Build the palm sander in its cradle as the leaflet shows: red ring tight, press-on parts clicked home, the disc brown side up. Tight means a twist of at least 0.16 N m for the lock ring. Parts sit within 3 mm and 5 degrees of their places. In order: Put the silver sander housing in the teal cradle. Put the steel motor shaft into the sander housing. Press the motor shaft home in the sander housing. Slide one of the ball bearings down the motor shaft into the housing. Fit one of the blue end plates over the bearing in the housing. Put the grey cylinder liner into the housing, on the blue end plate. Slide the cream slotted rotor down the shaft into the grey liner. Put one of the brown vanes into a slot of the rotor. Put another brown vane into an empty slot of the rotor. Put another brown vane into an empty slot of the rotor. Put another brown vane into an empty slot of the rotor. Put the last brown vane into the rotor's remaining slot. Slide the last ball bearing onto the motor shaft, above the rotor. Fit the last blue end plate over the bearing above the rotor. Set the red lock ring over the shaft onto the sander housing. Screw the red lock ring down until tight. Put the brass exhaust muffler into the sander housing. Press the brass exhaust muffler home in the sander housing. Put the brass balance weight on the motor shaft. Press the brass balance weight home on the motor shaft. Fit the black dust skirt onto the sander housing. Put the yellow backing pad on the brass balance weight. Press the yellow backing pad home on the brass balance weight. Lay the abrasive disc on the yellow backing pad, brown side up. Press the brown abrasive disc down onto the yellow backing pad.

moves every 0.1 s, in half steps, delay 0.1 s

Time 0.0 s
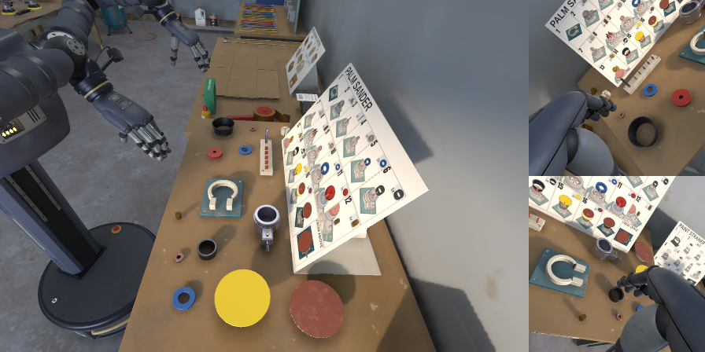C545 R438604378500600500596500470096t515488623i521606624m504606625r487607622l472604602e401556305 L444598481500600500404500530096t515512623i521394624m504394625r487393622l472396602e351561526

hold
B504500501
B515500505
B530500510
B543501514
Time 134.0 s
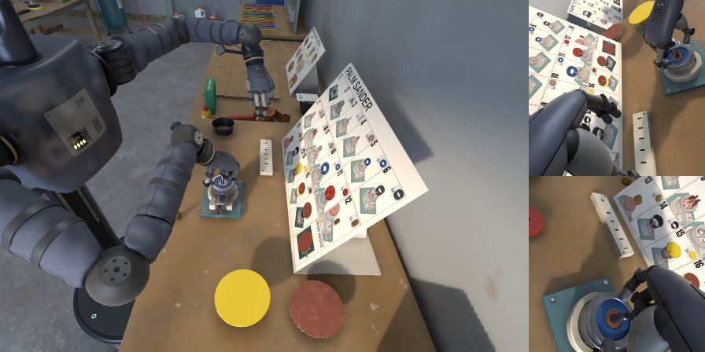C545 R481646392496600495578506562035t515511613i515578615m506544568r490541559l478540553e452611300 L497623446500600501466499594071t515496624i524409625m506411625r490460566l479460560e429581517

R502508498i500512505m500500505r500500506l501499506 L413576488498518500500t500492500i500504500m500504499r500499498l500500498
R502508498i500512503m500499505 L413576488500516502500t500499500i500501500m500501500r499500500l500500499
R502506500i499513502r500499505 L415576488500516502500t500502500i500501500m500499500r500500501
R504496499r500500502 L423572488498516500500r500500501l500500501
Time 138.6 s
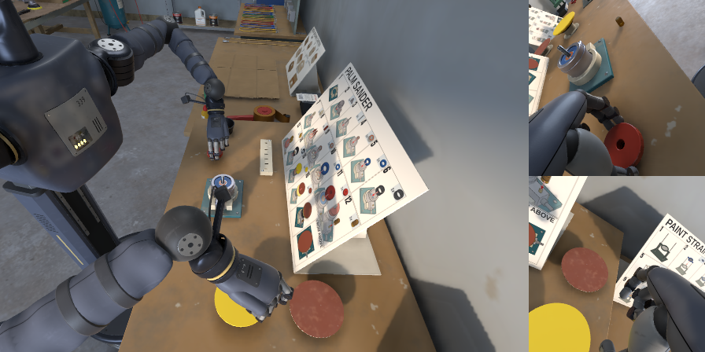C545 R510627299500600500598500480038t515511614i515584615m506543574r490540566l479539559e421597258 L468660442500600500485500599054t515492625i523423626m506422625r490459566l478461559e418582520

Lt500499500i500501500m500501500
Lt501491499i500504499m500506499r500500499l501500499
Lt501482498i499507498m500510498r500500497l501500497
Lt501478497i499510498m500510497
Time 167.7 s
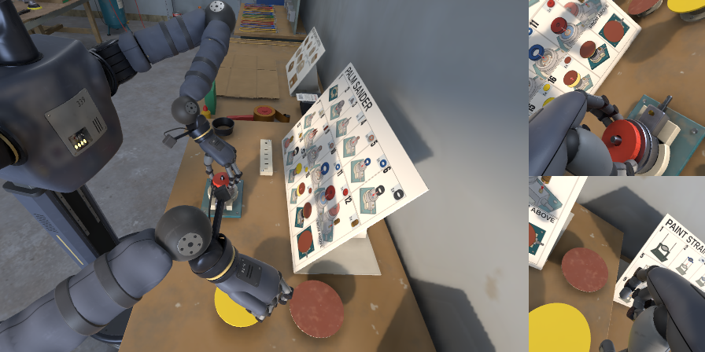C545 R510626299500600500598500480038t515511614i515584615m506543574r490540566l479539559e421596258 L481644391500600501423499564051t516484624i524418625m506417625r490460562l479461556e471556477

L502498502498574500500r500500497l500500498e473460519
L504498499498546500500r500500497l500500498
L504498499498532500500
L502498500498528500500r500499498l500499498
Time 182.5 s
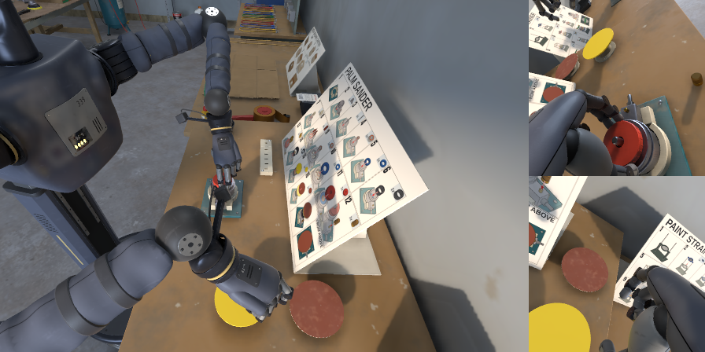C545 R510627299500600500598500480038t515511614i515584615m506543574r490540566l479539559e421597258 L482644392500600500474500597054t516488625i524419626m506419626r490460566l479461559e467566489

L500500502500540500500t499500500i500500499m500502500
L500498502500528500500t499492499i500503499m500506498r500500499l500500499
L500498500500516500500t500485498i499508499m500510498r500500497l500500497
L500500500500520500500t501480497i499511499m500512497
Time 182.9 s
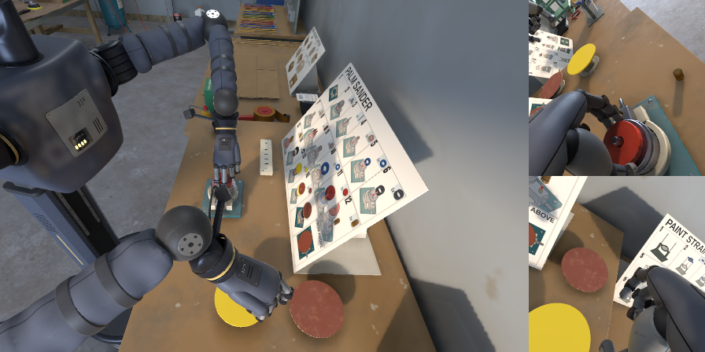C545 R510627299500600500598500480038t515511614i515584615m506543574r490540566l479539559e421597258 L482644392500600500494500600052t516486625i524419625m506420625r490460565l479461558e467568489

L498498500498530500500r500500497
L498498500498528500500t499480497i499511499m501512498r500500497l501499498
L498500500500520500500t496480497i499511499l501499498
L498500500500516500500r500500497l501499498
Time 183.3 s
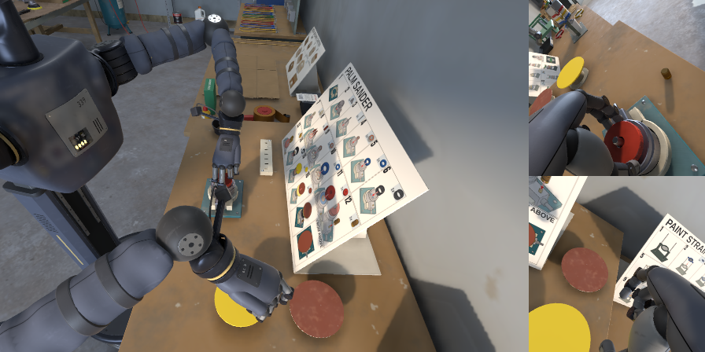C545 R510626299500600500598500480038t515511614i515584615m506543574r490540566l479539559e421597258 L482644392500600500512500599050t520486625i523420625m505421626r490460561l479460555e468571488

L498500500500516500500t493480496r500500497l500500498
L500500500500516500500
L500500500500500500500t492480496i500510499r500499497l500500498
hold
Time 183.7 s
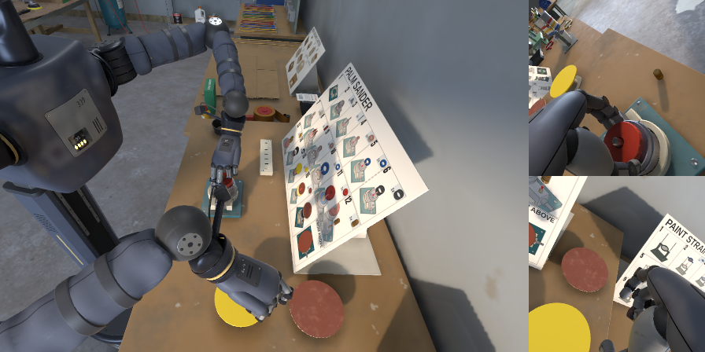C545 R510626299500600500598500480038t515511614i515584615m506543574r490540566l479539559e421597258 L482644392500600500516500599050t520486625i524421625m506421626r491460558l479460553e468573488

Lt490480496l500499498
hold
Lt490480496m501511497r499499499l500499499
Lt493482497i500509499m501510498
Lt496492499i500504500m500505499
Lt500501500i500499500m500499500r501501501
Lt500502500i500498500m500498500
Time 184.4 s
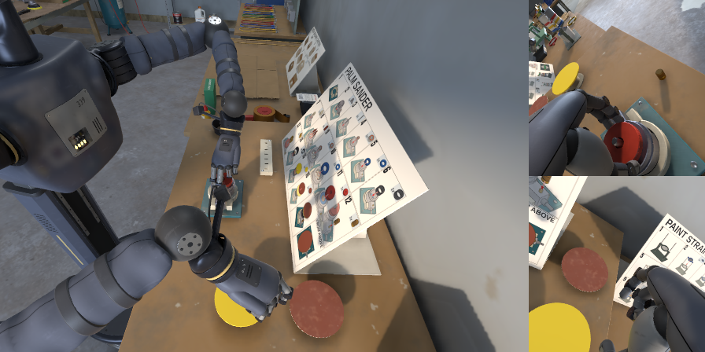C545 R510626299500600500598500480038t515511614i515584615m506543574r490540566l479539559e421597258 L482644392500600500516500599051t520487625i524420626m505420626r490459556l478459551e468572488

Lt499503500i500497500m500497500
Lt499503500i500496500m500496500
Lt498508500i500492500m500492500r500501502l500502502
Lt497506500i500494500r499499504l500502505
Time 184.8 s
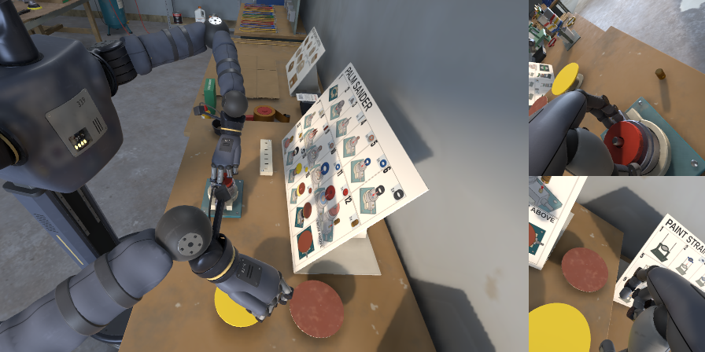C545 R510626299500600500598500480038t515511614i515584615m506543574r490540566l479539559e421597258 L482644392500600500517500599061t519491625i524415626m505415626r491460558l478459551e468572488

Lm501496500r499500505
Lt497501500r499501504
Lr500502503l500500502
L500492500r500500502
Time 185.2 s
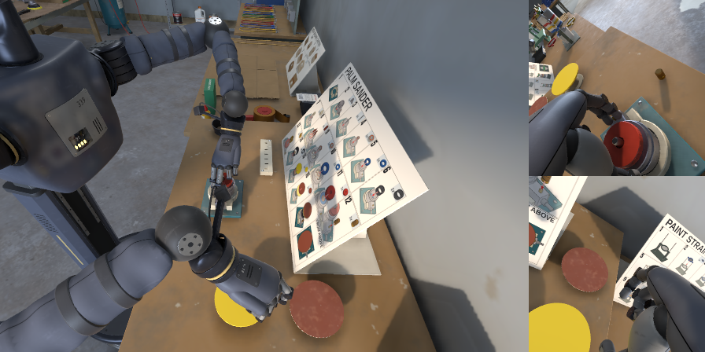C545 R510626299500600500598500480038t515511614i515584615m506543574r490540566l479539559e421597258 L482644392500600500517500599069t516495625i524412626m506411626r490461563l478461556e468573488

L500480500r500500502l501500502
L500466500
L498454502r500500502l501500502
L500456502r500499501
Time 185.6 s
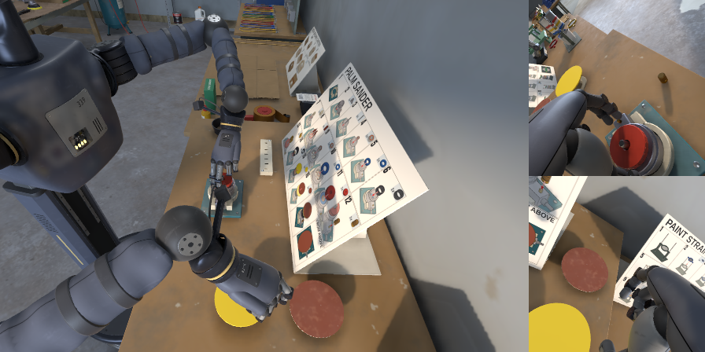C545 R510626299500600500598500480038t515511614i515584615m506543574r490540566l479539559e421597258 L482636392500600500517500599069t515495625i524412626m506411626r490461565l479461559e467570489

L500468500r500499501
L500482500e498484498
Le500492498
hold
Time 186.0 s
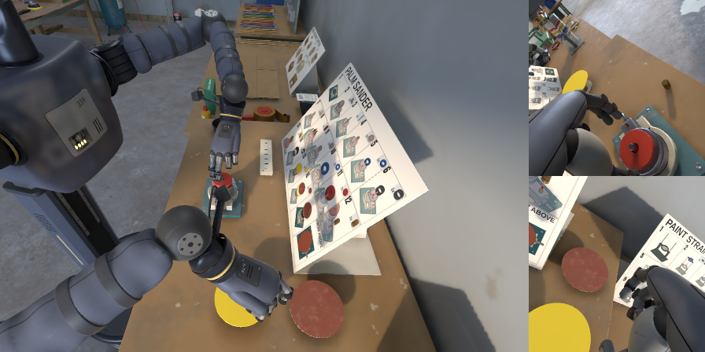C545 R510626299500600500598500480038t515511614i515584615m506543574r490540566l479539559e421597258 L482632392500600500517500598069t515495625i524412626m506411626r490460566l479461559e467568489

hold
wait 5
L500500502i500499500
Lt500503500i499496500m499507498
Lt500508500i496490500m498524487
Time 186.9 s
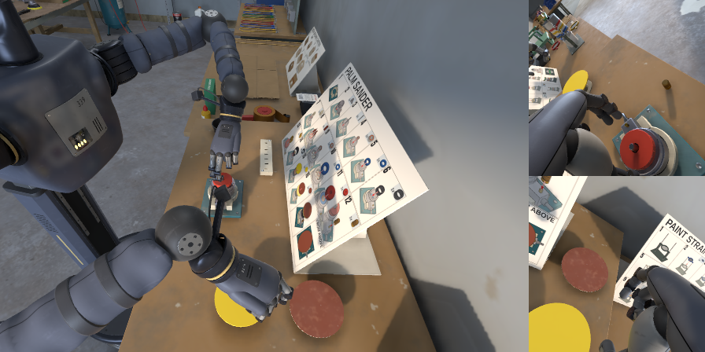C545 R510626299500600500598500480038t515511614i515584615m506543574r490540566l479539559e421597258 L482633392500600500517500599069t515495625i524411626m506411626r490460566l479461559e466568489

Lt500513499i494486499m499542466
Lt500514498i493487498m500534458
Li495493498m501520463
hold
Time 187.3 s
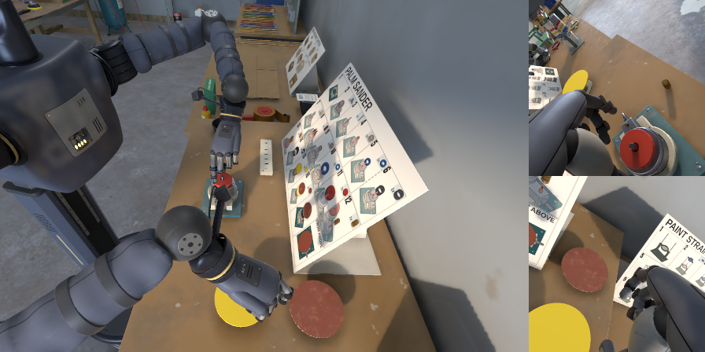C545 R510626299500600500598500480038t515511614i515584615m506543574r490540566l479539559e421597258 L482633392500600500517500599071t515511623i516395624m505455583r490460566l479461559e466568489

Lm501501492
Lm501500497
hold
hold
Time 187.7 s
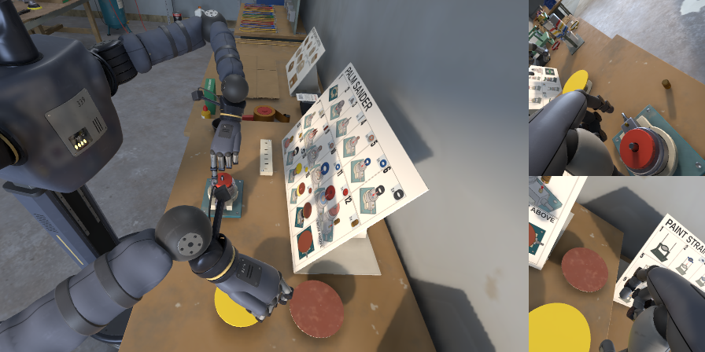C545 R510626299500600500598500480038t515511614i515584615m506543574r490540566l479539559e421597258 L482633392500600500517500599072t515512623i516395624m507456574r490460566l479461559e466568489

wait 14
L498484498t500494502i500505502
L493470495500504500500t500484502i500517502
L470480479500514500500t500484501i500517501
L446500458500528500500
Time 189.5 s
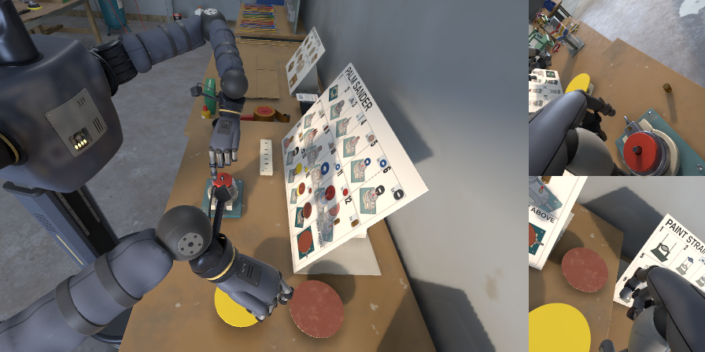C545 R510626299500600500598500480038t515511614i515584615m506543574r490540566l479539559e421597258 L479629390500600500522500598051t515499625i516410626m507456574r490460566l479461559e467567488

L428524443500538500500t500492499i500509499e539500443
L416542435500544500500t500487500i500513500e548506421
L412550432500546500500t500486500i500513500e550520413
L414552435498544500500t500488500i500512500e545528407
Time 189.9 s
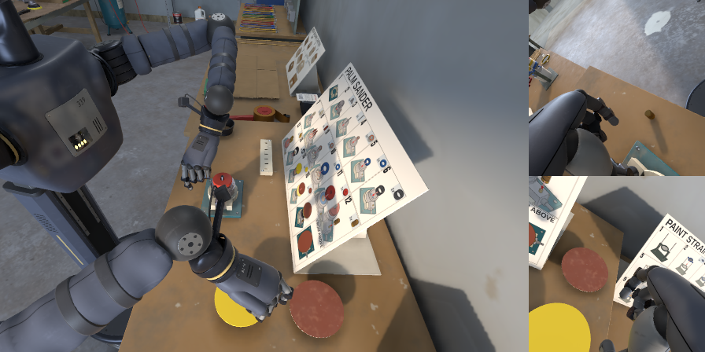C545 R510627299500600500598500480038t515511614i515584615m506543574r490540566l479539559e421597258 L460638375500600500554500584028t515484624i516425625m507456574r490460566l479461559e477569472

L433558450498534500500t500491500i500510500e535532417
L454562467500524500500t500492500i500504500e524534437
L477552484498512500500t500498500i499504500e512530464
L491538495498504500500t500497500
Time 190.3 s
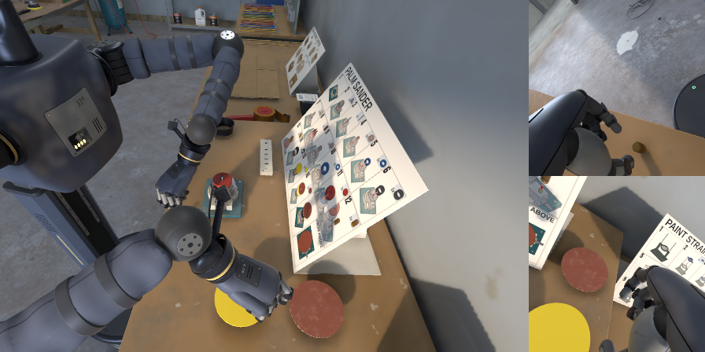C545 R510627299500600500598500480038t515511614i515584615m506543574r490540566l479539559e421597258 L451649368500600500566500575017t515476624i515431625m507456574r490460566l479461559e482575458

L500518500i500503500
Lt500491498i501509498m500500498r500500498l500500499
L500500502t500497500i500503500m499500500r499500500l500500501
Lt500500501i500498500r500500501
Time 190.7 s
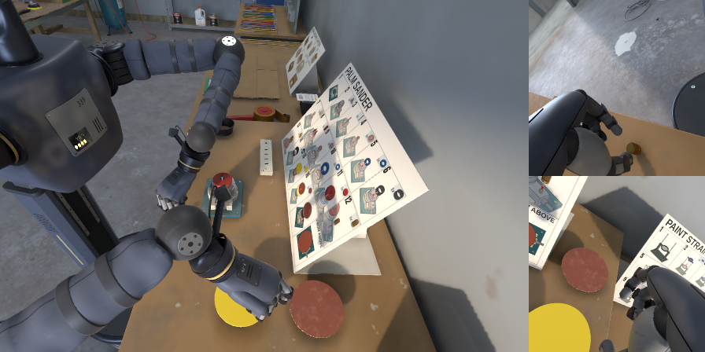C545 R510626299500600500598500480038t515511614i515584615m506543574r490540566l479539559e421597258 L451651369500600499567501575009t515471624i515437625m506456573r490460565l479461559e483577458

L500502500t500503501r500500501l500500501
L502518500m500500501
L502534498
L502538498
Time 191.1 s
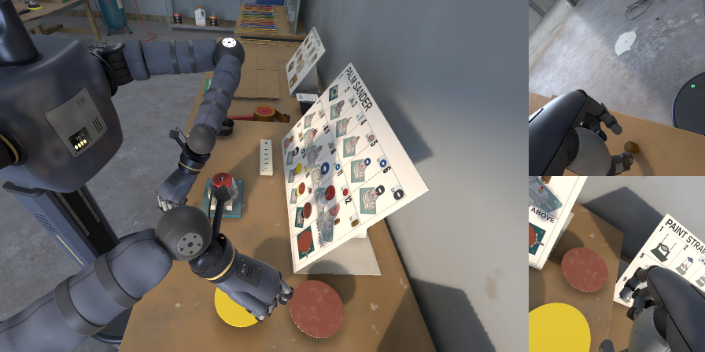C545 R510626299500600500598500480038t515511614i515584615m506543574r490540566l479539559e421597258 L451655368500600499567501575014t515474625i516433625m506456574r490460566l479461560e483579457

L500532500
L498520502502500500500
hold
hold
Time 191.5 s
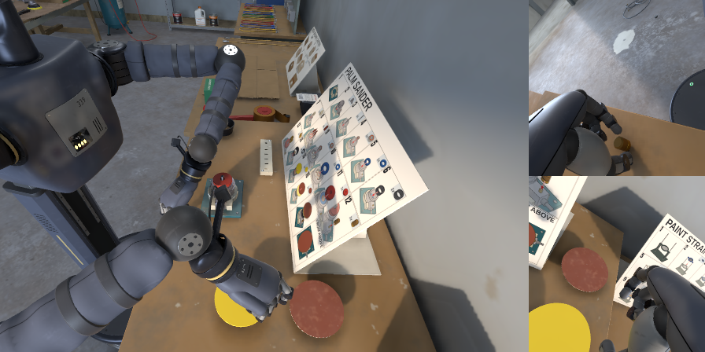C545 R510626299500600500598500480038t515511614i515584615m506543574r490540566l479539559e421597258 L451660368500600500567500575014t515474625i516433625m506456574r490460566l479461560e483582456

hold
Lt500494500i499503501
hold
Lt500494500i500504500
Lt500495500i501507500
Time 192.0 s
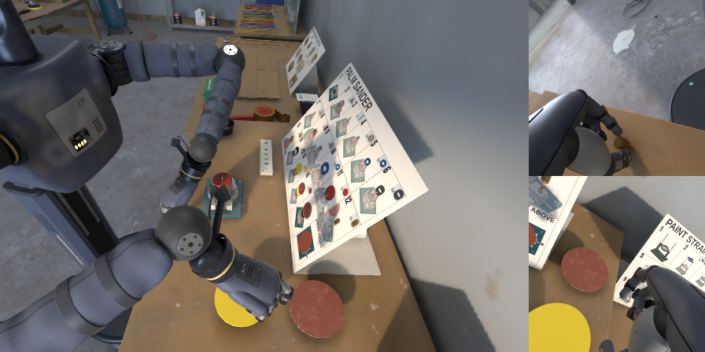C545 R510626299500600500598500480038t515511614i515584615m506543574r490540566l479539559e421597258 L451660368500600500567500575007t515468625i515436626m506456574r490460566l479461560e483582456

Lt500495500i501507500
Lt500495500
Lt500497498i500504498
Lt501492497i501508497m500500497r500500497l500500498
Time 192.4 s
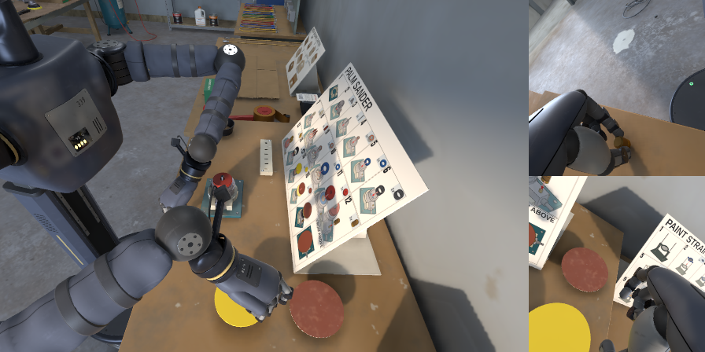C545 R510626299500600500598500480038t515511614i515584615m506543574r490540566l479539559e421597258 L451659368500600500567500575004t515466625i515439626m506456574r490460566l479461560e483582456

Lt501490496i502510496l501500497
Lm500500497r500500497
L500490500m500500497r500500497l501499497
L500474500i501509497m500500497r500500497
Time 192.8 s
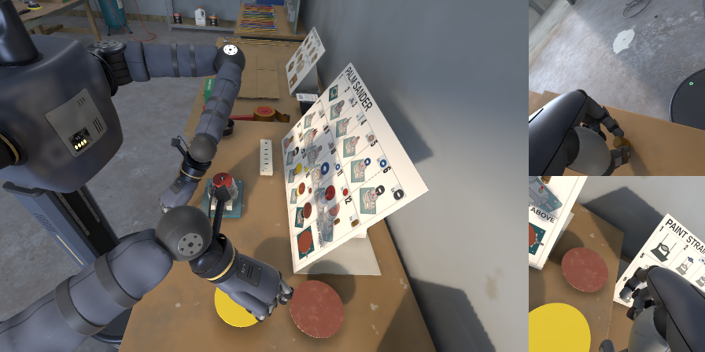C545 R510626299500600500598500480038t515511614i515584615m506543574r490540566l479539559e421597258 L452659368500600500567500575003t515466624i516440625m506456571r490460563l479461557e483581457

L513456504500506500500m500500497r500500497l500500498e497476509
L536442510500518500500m500500497r500500497l500500498
L568438517500532500500
L596444527500548500500m500500497r500499497l500499498
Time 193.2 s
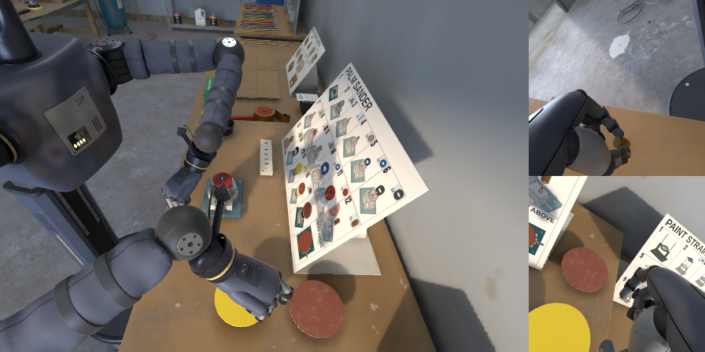C545 R510626299500600500598500480038t515511614i515584615m506543574r490540566l479539559e421596258 L459648371500600500576500566003t515466624i516440625m506456567r490460559l479460554e482578460

L607454531500554502500
L598462528500550502500m500500497l500499498e506498475
L572482518500538500500e507496468
L540508510502522500500m500499498r500499499e504502477
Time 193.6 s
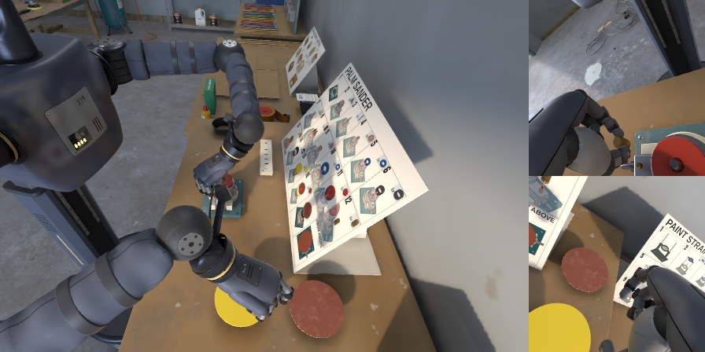C545 R510627299500600500598500480038t515511614i515584615m506543574r490540566l479539559e421596258 L479640376500600499593501536003t515466624i516440625m506456564r490459557l478459552e483579456

L515520506502510500500
hold
Lm500500499r499499499l500499499
hold
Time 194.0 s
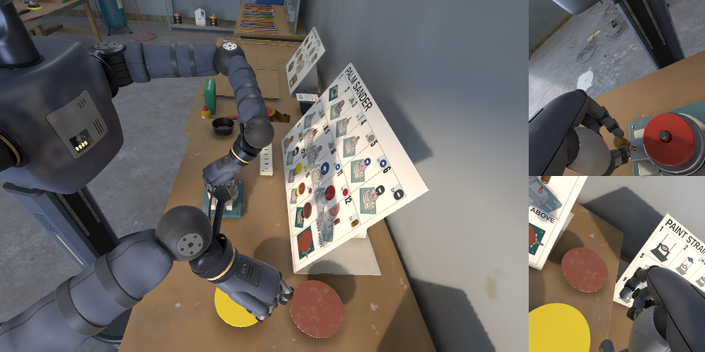C545 R510626299500600500598500480038t515511614i515584615m506543574r490540566l479539559e421597258 L481642377499600500595501532003t515466624i516440625m506455563r490458556l478458551e484580454

hold
L500506500502500500500
L502510502
L502510502
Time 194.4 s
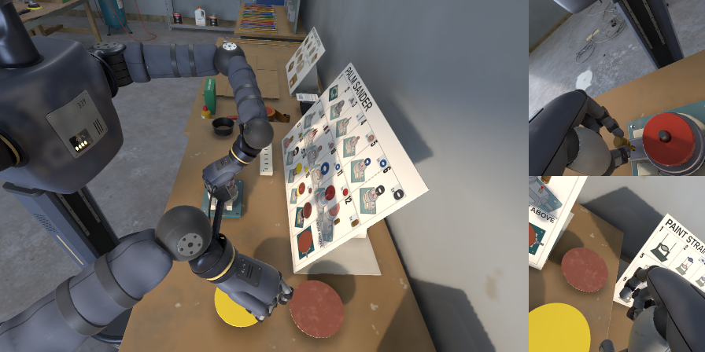C545 R510626299500600500598500480038t515511614i515584615m506543574r490540566l479539559e421597258 L482643377500600501595500532003t515466624i516440625m506455563r490458556l478458551e484580454

L502508502500500502500
L500508500
L500510500
L500510500
